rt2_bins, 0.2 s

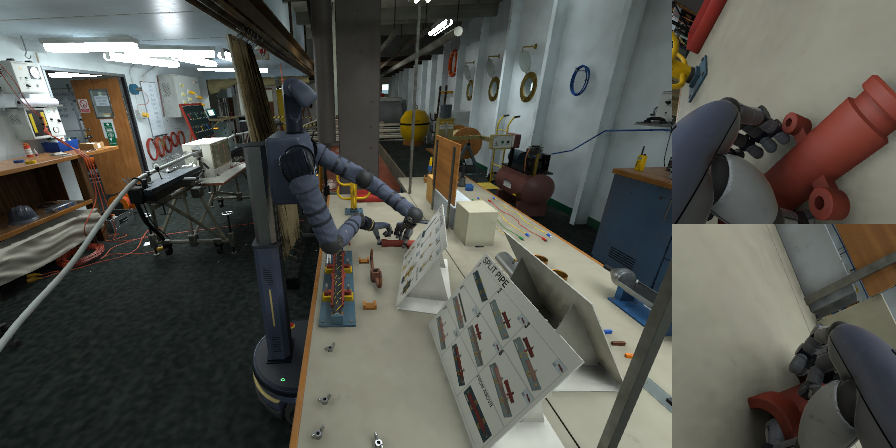R 466 138 15, 46 -9 -88, 71 63 31, 29, tips 17 16 107, 16 77 107, 6 44 74, -10 40 66, -22 39 60. L 542 110 17, -23 9 -97, -12 -99 -7, 64, tips 15 -7 124, 21 -86 125, 4 -86 125, -12 -87 122, -28 -89 109. Base. Camera 179 -1350 708, 2 93 -37, 100 -3 -3

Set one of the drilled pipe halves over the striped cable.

0 131 127 144 128 128 128 180 128 128 128 128 128 128 128 128 128 128 128 128 128 128 128 128 128 128 128 128 128 85 128 128 128 128 128 128 128 128 128 128 128 128 128 128 128 128 128 128
